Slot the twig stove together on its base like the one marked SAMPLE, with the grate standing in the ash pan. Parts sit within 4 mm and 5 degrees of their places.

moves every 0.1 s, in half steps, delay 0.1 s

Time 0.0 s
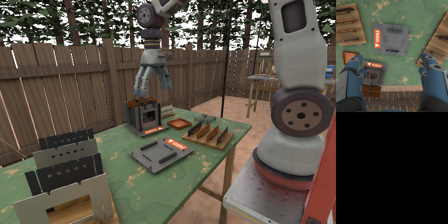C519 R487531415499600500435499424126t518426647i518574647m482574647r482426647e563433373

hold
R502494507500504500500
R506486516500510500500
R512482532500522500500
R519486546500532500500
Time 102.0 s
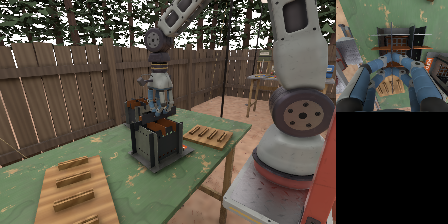C519 R493551404498600500433499574000t519495646i518506646m482506646r482494645e562433371

R500524500
R500522500
R500522500
R500522500
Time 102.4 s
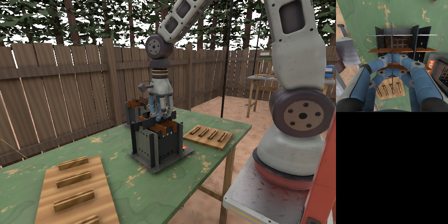C519 R493556404498600500433499574000t519495646i518506646m482506646r482494645e559434373

R500522500
R500520500
R500516500
R500510500
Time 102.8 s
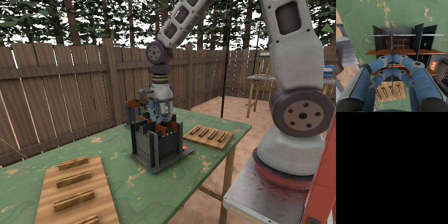C519 R493561404498600500433499574000t519495646i518506646m482506646r482494645e557435374

R500506500
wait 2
Rt500514493i500479489m500481490r500518491
R500500500t500501500i500499500m500499500r500501500
Rt500499500i500501500m500501500r500499500
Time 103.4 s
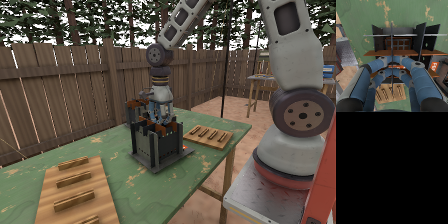C519 R493562404498600500433498574000t519495646i518506646m482506646r482494645e556435374

hold
Rt500500499i500500499m500500499r500500499
Rt500499499i500500499m500500499r500500499
Rt500495500i500504500m500504500r500496500
Rt500490500i500509500m500509500r500490500
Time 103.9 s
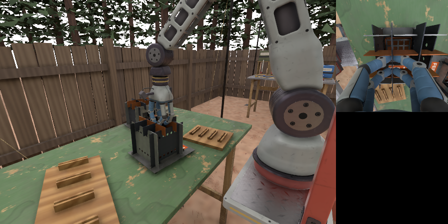C519 R493562404498600500433498574001t519492646i518509646m482508646r482492646e556435374

R500490500t500490501i500510500m500511501r500488501
R500472500i500507500m500507500r500493501
R500446500t500499500i500501500m500502500r500499501
R504420499t500498500i500502500m500502500r500498500
